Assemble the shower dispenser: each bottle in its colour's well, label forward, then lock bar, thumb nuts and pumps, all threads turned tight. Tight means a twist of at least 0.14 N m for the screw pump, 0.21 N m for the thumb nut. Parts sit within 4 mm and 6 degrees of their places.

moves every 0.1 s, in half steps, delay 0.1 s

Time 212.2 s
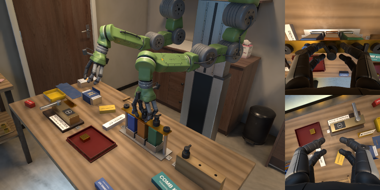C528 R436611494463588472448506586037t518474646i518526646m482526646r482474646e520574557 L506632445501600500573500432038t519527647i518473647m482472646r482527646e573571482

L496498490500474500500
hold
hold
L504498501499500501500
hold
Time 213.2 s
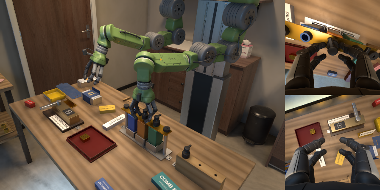C528 R436611494463588472448506586037t518474646i518526646m482526646r482474646e520574557 L504632443500600500587500450029t519522647i518477647m482477646r482523646e572570481

Lt500496498i500506497m500504498r500496498
Lt500489494i500520491m500513494r500487493
Lt500480490i500531485m500522488r500478488
L503498500500502500500t500478490i500532485m500522489r500478489
L501498501500506500500t500476489i500533484m500516492r500484492
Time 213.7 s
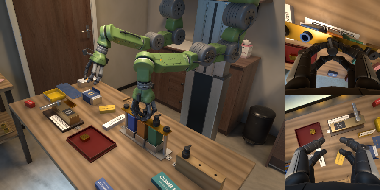C528 R436611494463588472448506586037t518474646i518526646m482526646r482474646e520574557 L504632443500600500586500450025t519520646i518479646m482494640r482505640e571570481

L501498501500512500500
L500498503500524500500t500476490r500486493
L499498504500534500500
L497498506500538500500
L497498506501538501500
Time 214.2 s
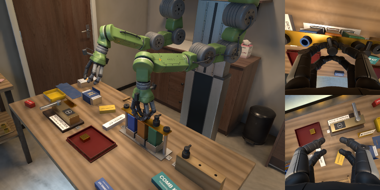C528 R436611494463588472448506586037t518474646i518526646m482526646r482474646e520574557 L504633443501600500574499433024t519519646i518479646m482494641r482505641e571570481

L499498507501538501500
L500498506500538500500
L502498507500538500500
L500496508500538500500
L502498507500538500500
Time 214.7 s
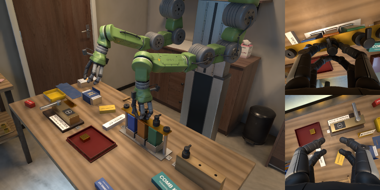C528 R436611494463588472448506586037t518474646i518526646m482526646r482474646e520574557 L502632445500600500543500410024t519520646i518479646m482494641r482505641e570572482

L502498507500536500500
L503496506500524500500
hold
hold
Lt499482493i501526490m500511495r500489495
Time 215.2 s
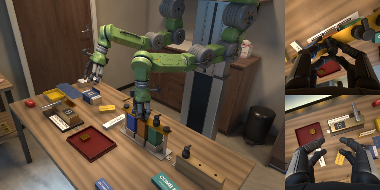C528 R436611494463588472448506586037t518474646i518526646m482526646r482474646e520574557 L502632445500600500528500404025t520520646i518479646m482494641r482505641e570573482

Lt500494498i500509497m500504498r500496498
Lt500501500i500499500m500499500r500501500
Lt500501500i500499500r500501500
Lt500501500i500499500m500499500r500502500
Lt500502500i500499500m500498500r500502500
Lt499505499i500495499m500492501r500508501
Lt499506499i500494499m500486503r500514503
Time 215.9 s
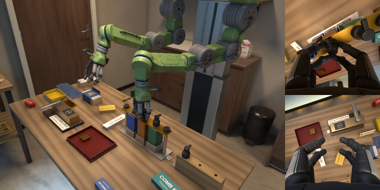C528 R436611494463588472448506586037t518474646i518526646m482526646r482474646e520574557 L502632445501600500527500404031t520523647i518476647m482491642r482508641e570573482

Lt499503500i500496500m500486504r500515504
Li500499501m500489504r500512504
Li500501500m500493502
Lt499499500i500502500r500504501
Li500501500
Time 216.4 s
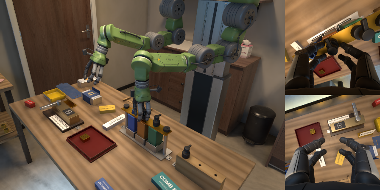C528 R436611494463588472448506586037t518474646i518526646m482526646r482474646e520574557 L502632445501600500527500404039t519527647i518472646m482474646r482525646e570572482

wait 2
L503478500t500501500i500499500m500498500r500502500
L504454499499498501500
L510436493499482501500e500478494
L518430484500460500500
L527452476501438501500
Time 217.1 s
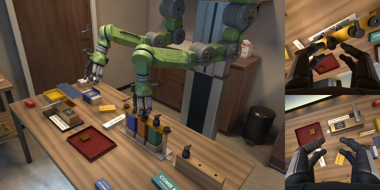C528 R436611494463588472448506586037t518474646i518526646m482526646r482474646e520574557 L503624445500600499532499405040t518528647i518472647m482472646r482528646e571570482

L535482470501424501500
L538498467501416499500
L538498467501414499500
L538498467500414500500
L538500467499416499500
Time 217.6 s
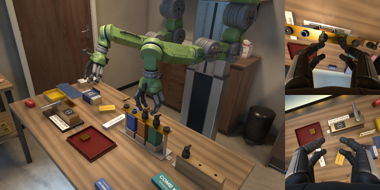C528 R436611494463588472448506586037t518474646i518526646m482526646r482474646e520574557 L511618437500600500586500448040t518528647i518472647m482472646r482528646e575564479

L536498468499416499500
L536498468500414500500
L538502467500414500500
L538506467500416500500
L538510467500416500500
